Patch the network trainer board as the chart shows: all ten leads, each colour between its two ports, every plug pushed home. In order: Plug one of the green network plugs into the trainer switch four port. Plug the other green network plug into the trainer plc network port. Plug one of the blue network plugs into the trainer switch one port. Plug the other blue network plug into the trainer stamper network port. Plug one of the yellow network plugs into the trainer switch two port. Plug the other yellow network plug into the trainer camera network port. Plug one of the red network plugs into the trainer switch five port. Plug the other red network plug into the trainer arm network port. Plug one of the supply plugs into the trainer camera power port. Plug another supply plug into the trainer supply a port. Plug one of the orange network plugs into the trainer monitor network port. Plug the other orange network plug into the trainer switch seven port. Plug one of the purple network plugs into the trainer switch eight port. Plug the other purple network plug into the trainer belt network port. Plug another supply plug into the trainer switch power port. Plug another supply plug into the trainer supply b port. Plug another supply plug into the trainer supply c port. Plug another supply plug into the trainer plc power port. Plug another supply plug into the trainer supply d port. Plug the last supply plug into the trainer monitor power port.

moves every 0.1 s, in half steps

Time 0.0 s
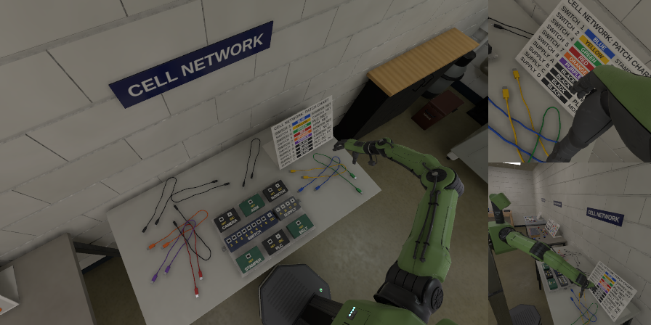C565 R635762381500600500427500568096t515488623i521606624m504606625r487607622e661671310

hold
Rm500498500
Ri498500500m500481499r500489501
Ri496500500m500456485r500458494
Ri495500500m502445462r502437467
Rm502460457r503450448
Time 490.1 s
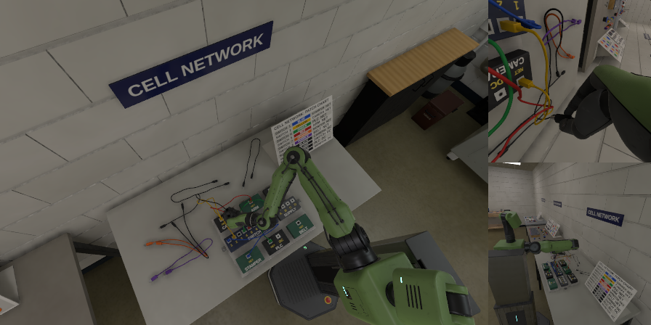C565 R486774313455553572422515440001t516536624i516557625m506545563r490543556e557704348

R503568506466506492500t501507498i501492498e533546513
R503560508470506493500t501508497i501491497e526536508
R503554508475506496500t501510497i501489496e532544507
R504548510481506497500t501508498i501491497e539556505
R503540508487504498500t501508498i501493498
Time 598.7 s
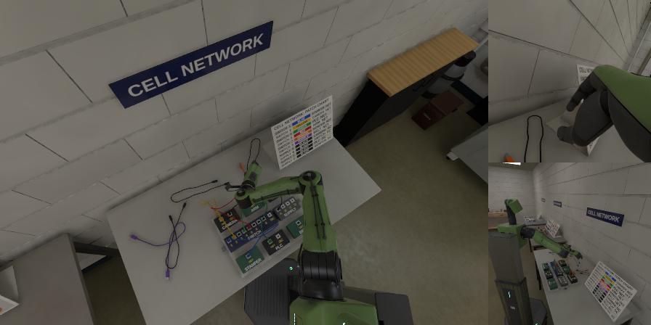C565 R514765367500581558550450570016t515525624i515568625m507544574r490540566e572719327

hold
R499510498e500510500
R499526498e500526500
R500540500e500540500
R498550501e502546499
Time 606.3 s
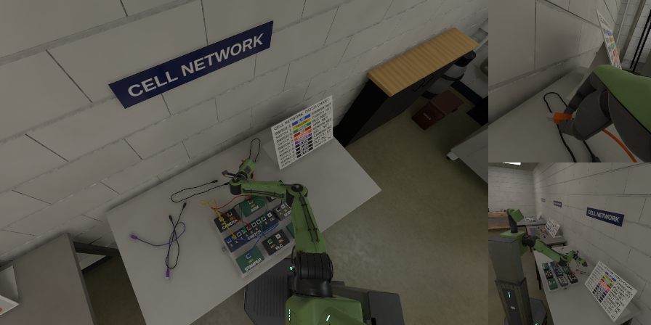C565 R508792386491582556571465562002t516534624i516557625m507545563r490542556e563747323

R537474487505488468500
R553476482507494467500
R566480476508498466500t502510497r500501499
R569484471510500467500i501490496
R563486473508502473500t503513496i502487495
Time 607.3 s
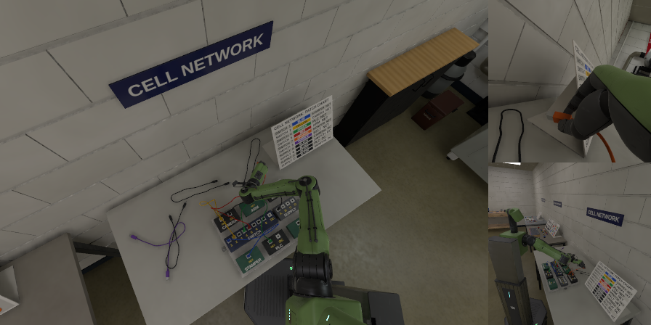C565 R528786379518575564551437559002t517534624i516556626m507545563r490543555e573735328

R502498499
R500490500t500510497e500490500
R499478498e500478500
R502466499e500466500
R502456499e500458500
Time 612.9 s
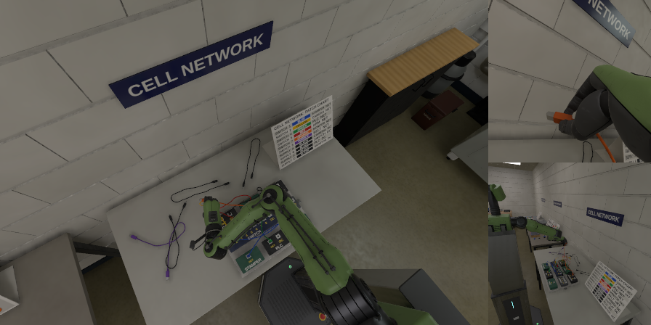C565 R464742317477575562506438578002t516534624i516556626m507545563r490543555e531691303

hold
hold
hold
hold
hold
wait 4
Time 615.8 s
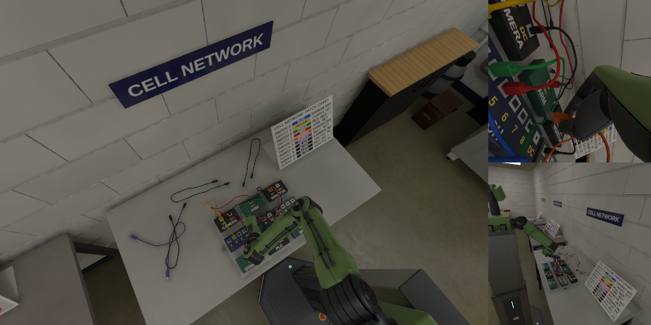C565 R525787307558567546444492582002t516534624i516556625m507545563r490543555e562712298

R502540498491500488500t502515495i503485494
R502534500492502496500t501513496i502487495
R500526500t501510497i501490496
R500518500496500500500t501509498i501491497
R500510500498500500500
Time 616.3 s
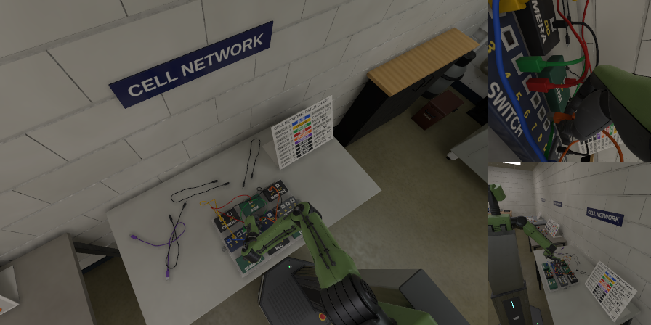C565 R525794306561567542444499583002t516534624i516556625m507545563r490543555e562717294

hold
hold
hold
R498504500502504500500
R494508500502506500500
R496508498500506500500
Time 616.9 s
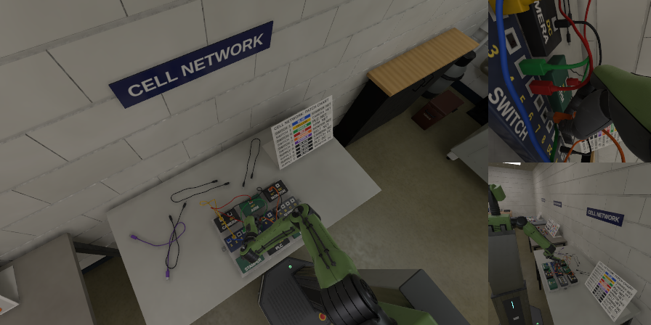C565 R524796306562567540447499585002t516534624i516557625m507545563r490543555e561718292

R498506498
R502506500
R502506500t500510497i502489497
hold
Rt500513496i502486495
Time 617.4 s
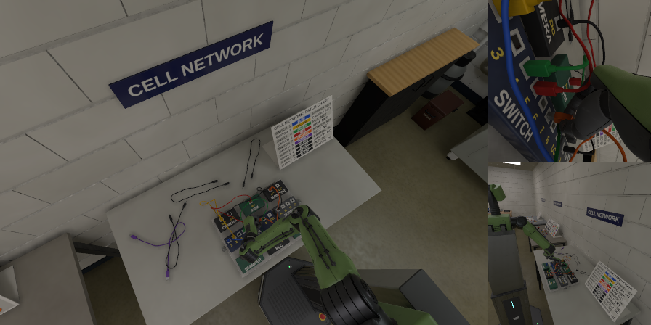C565 R524797306563567539448499585001t516535624i517557626m507545563r490543555e561719291

Rt501515495i502484494
Rt501517494i503481493
Rt502520493i504480492
Rt502522491i504476489
R500502498t502522491
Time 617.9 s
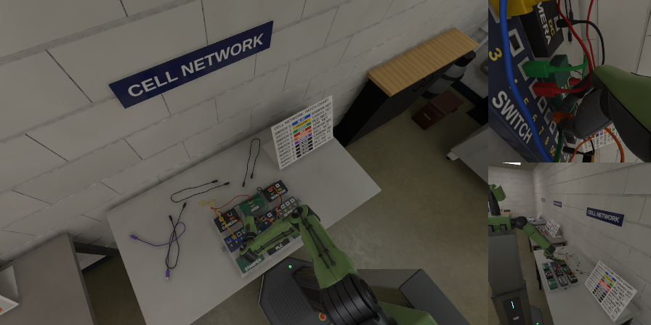C565 R524797306562567539448499585000t515537624i521557626m507545563r490543555e561719292

R498502494498500500500
R498500496
Rt506518494i504480492
Rt505511497i502486495
Rt505510497i501487495
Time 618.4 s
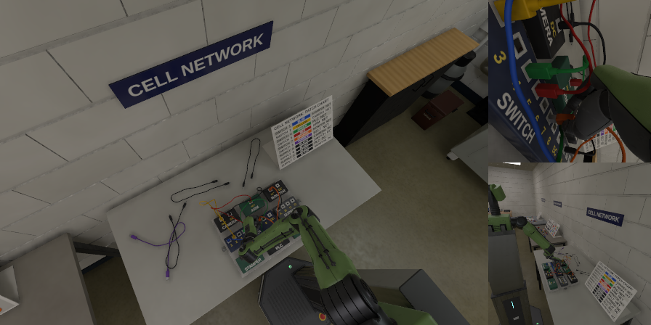C565 R524797306562568539448499585000t511536624i517557626m507545563r490543555e561720291

Rt505512496i500484494
Rt505511497i502487496
hold
Ri502487495
R500496500t505515496i502484494
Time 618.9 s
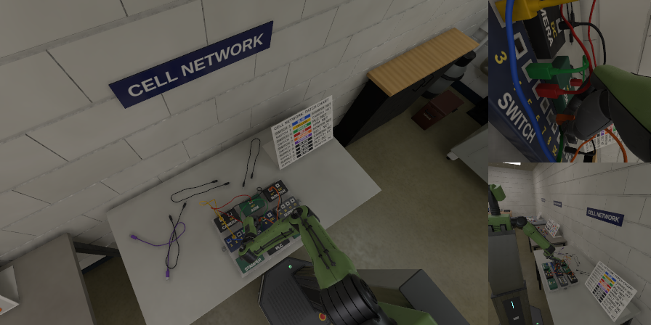C565 R524797306563568539448499585001t512535624i517556626m507545563r490543555e561720291

R500494502t505517494i502482492
R500494506502498500500t505517495i502482493
Rt504512497i501488496
hold
hold
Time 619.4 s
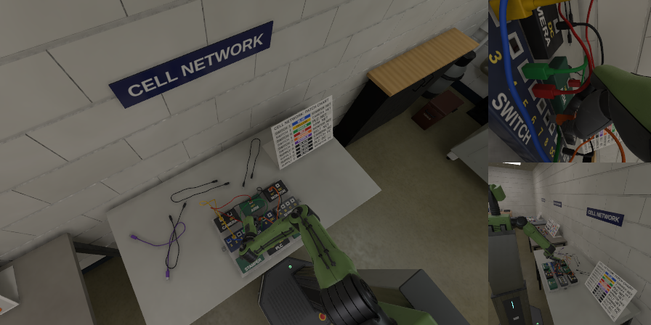C565 R524797306562568540447499585001t511535624i517557626m507545563r490543555e561719292

hold
hold
hold
hold
R500500498506512502500
R498502498510520506500
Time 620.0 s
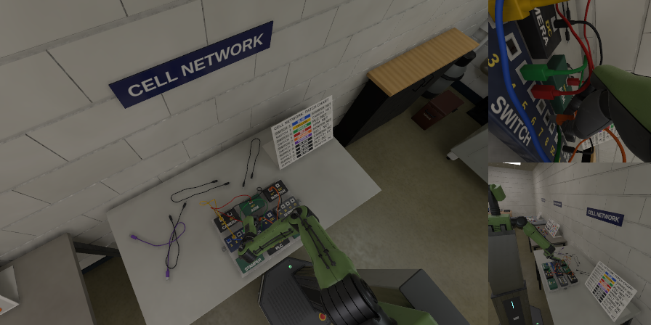C565 R524797306563567538452496588001t511535624i516557626m507545563r490543555e560720291

R496504498506514504500
R498504500
R502506500
R502506500
R502504500500500500500
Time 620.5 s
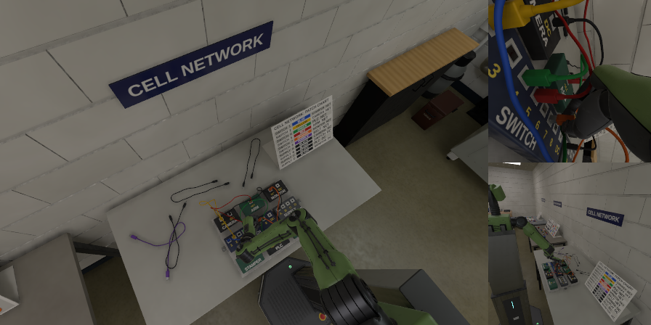C565 R523798306564568536456494589001t511535624i516556626m507545563r490543555e559722289

Rt504513496i502486495
R502502500500500500500t504515495i502483493
R502502500t504517494i503481492
Rt505521493i504478491
R502502496t507523491i505476489
R502502494t507524491i504475489
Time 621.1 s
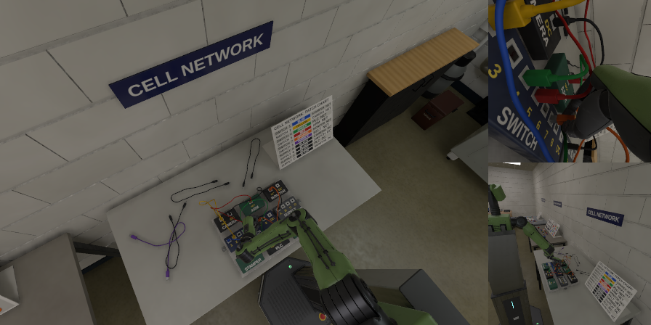C565 R523798306564568536456494590000t511536624i516556626m507545563r490543555e559722289

R502502496500500500500
hold
R502502498
hold
Rt507527488i505471485
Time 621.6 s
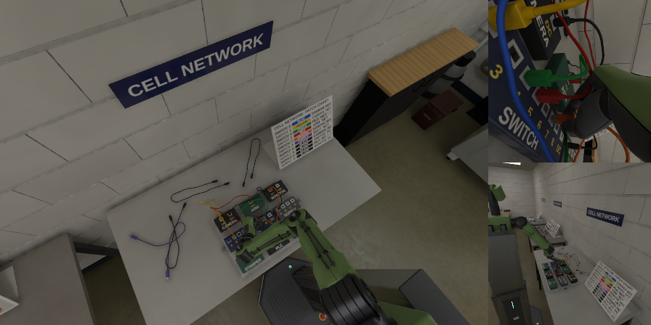C565 R523798306564568536456494590000t511536624i517557626m507545563r490543555e559722288

R504506494498500500500t508533484i506465480
R506508492t508534483i507464479
R506512494498502500500
R508514494t508534483
R508512492496500500500
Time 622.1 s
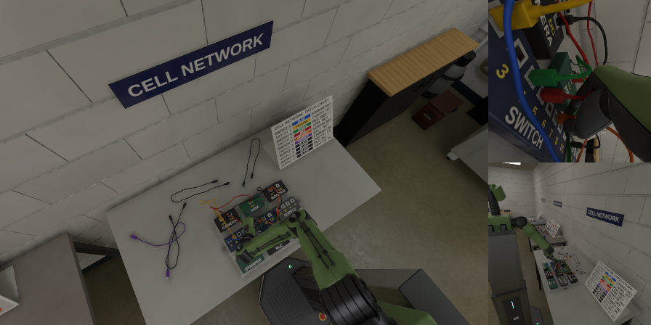C565 R523800305564569534457495590000t510538624i516557626m507545563r490543555e559723288

R510514492
R512516493
R512516493496502498500
R510516494
R510514494
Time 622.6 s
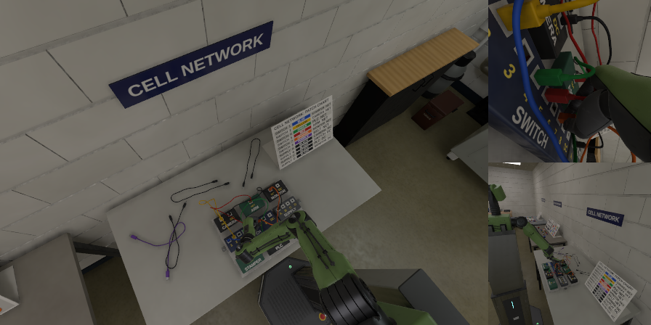C565 R523801305565569533458496590000t510539623i516559627m507545563r490543555e559723287

hold
R512512495
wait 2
R506504496
R502498498500498500500
R502498500
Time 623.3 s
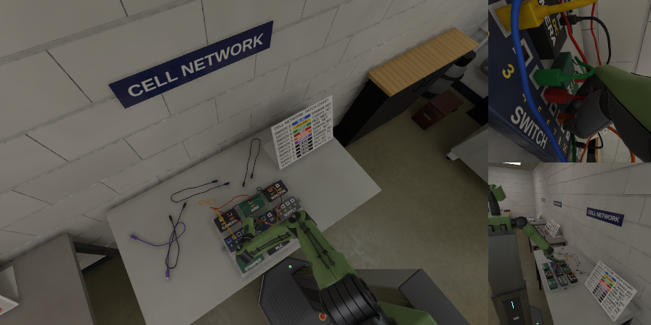C565 R523801305564569534457496590000t511538623i516558626m507545563r490543555e559723287

hold
R502502496
R502504496
hold
R502500496t506526489i506470487
Rt502509497i502489497
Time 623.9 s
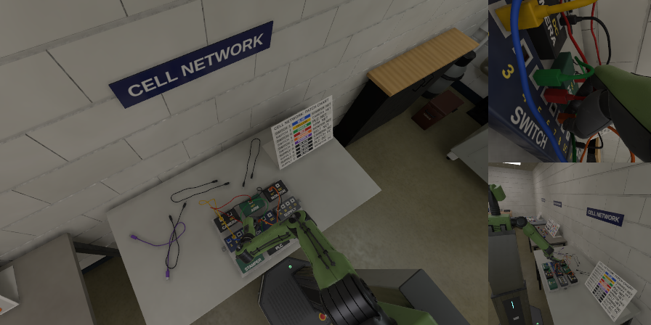C565 R523801305564569534457496590000t511538623i516559627m507545563r490543555e559723287

Rt500499500i500501500
Rt500498500i500502500
Rt500497500i499502499
Rt500496500i499503499
Rt502494500i499505498m500498503r500498504
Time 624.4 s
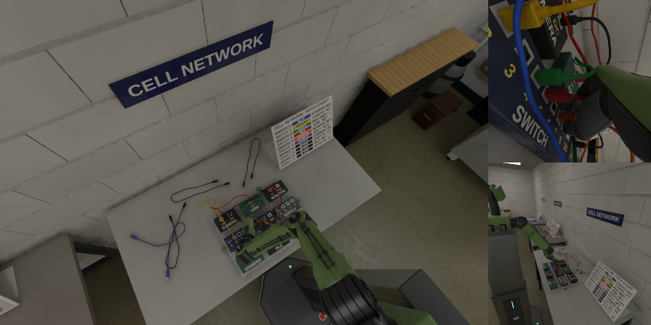C565 R523801304564569534457496590004t511535624i515563626m507545563r490543555e559723287

Rt503495501m500499504r500497506
Rt503497501i500501500m499499508r500498507
Rt502498500i500499500r500499506
Ri500498500m500500503r500500504
Rt501500500i500498500m500500502r500500503
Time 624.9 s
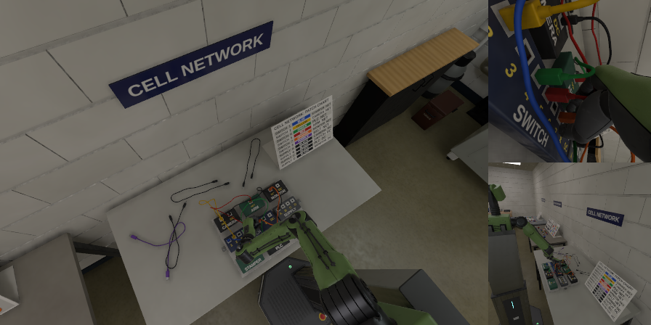C565 R523801304564569533457496590010t514530624i515566625m506543571r490540564e559723287

Rm500500502
hold
Rm500500502
R500498502
R492486498m500501502
R482474493504498502500
R476458497507498512500
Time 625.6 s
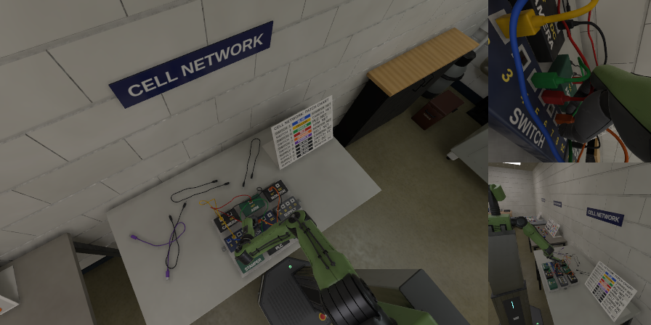C565 R522798304564569535457495590009t515530624i515565626m506544574r490541566e558723288

R476446501511500523500
R480440503513500531500
R482440503512498535500t500496500i500503500
R480442503508496534500t500495500i500504500
R472446503506494534500
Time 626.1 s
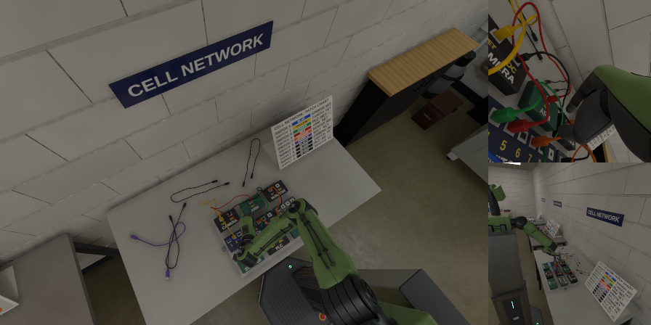C565 R515783304541580543459474588014t514527624i515567626m506544575r490541566e558712297

R458452506502488534500
R441462511499480530500
R423476516495474526500
R411486524493472522500
R405490528491470520500
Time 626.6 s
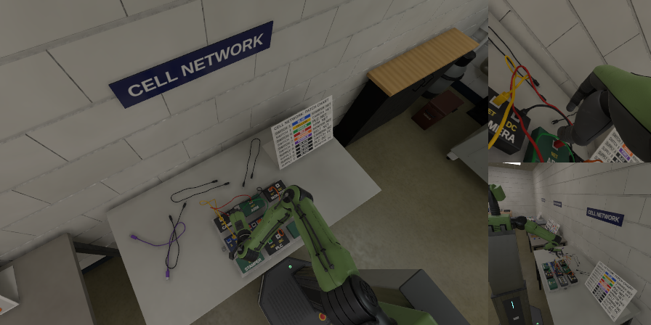C565 R496775308510589545452464580016t514525624i515568626m506544575r490541566e549698306

R400490529489470520500
R400492529487470517500
R400492531485470515500
R402490533483470515500
R402486533481472513500
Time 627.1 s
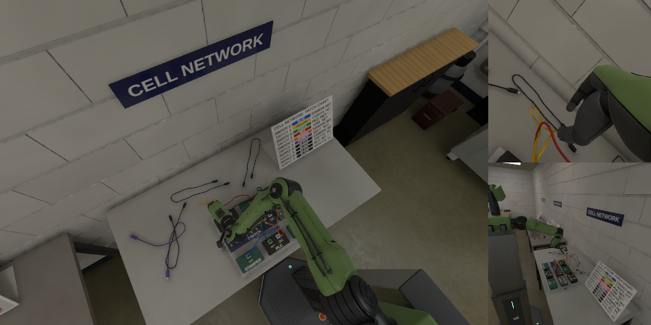C565 R468773316484593533436465569016t514525624i515568626m506544575r490540566e536684308

R406480532479474511500
R410474532480476507500
R414464530480476505500
R419458528478478505500
R423452524478480503500
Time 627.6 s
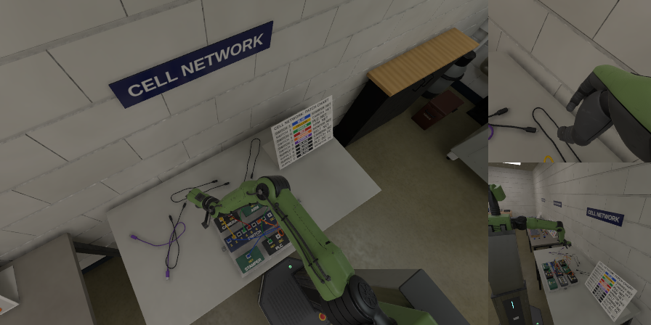C565 R443766324473596509424473559016t514525624i515568626m506544575r490540566e524672305

R431446525478480503500
R439438523478480503500
R447428520480480503500
R457426516480482501500
R469432511482484501500
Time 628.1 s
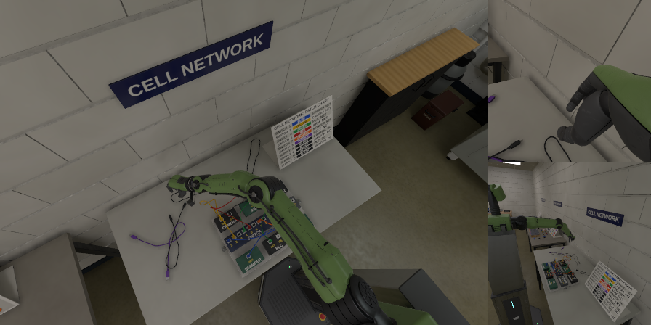C565 R427748329472595485414483549016t514525624i515568626m506544575r490541566e518667302

R484456505
hold
R502500500500500500500
hold
R502500498498498500500
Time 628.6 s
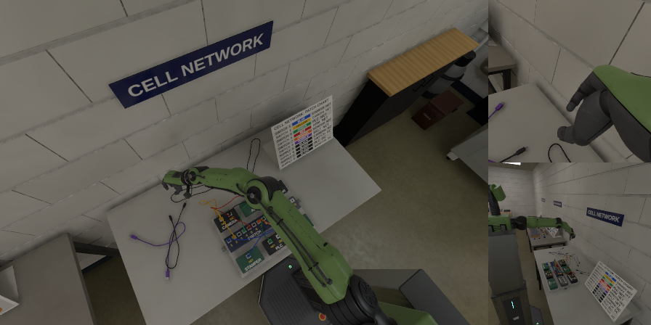C565 R425743330473594480412485546016t514525624i515568626m506544575r490541566e517666302

R508500494492494500500
R518498491484488497500
R529498487478484495500
R535498486474482497500
R539496484474482497500
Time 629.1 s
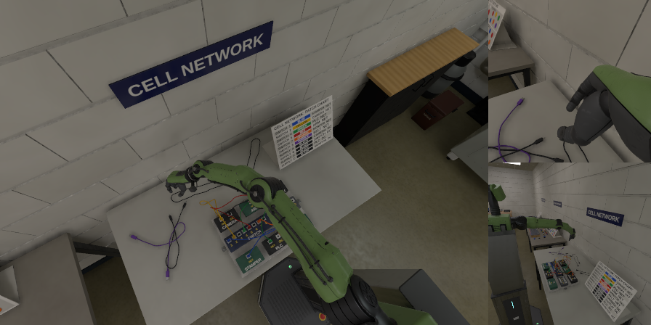C565 R431742326478590462407493537016t514525624i515568626m506544575r490541566e520669303

R541494484474480497500
R543492482476482497500
R541494482478482499500
R527496487486490499500
R510498494494496500500
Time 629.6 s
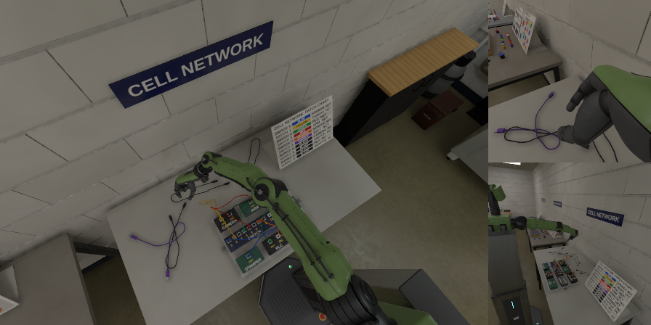C565 R441741322487581443403501523016t514525624i515568626m506544575r490541566e523674304

hold
hold
hold
hold
B504500500
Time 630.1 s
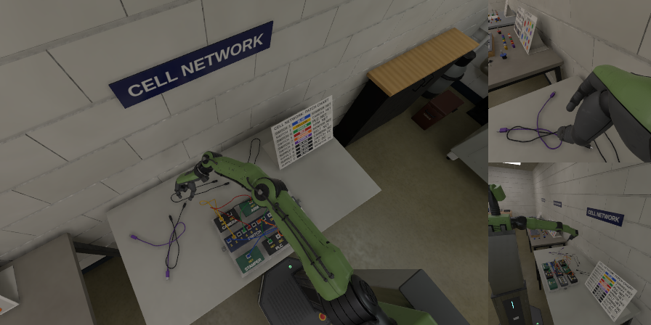C565 R441740321488581442403501523016t514525624i515568626m506544575r490541566e523674304

B516500500
B532500500
B545500500
B551500501
B549500501
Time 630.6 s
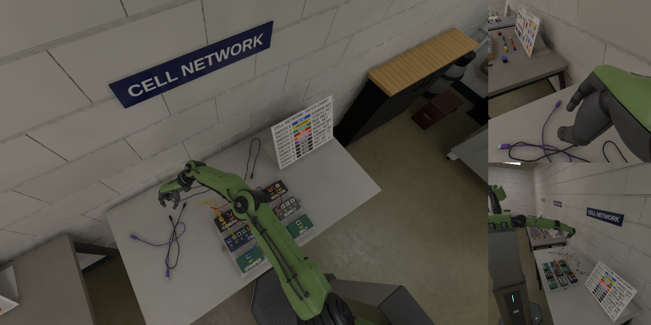C565 R423741310488581442403501522016t514525624i515568626m506544575r490541566e508674295

B541500500
B526500500
B510500502
B500500513
B498500531
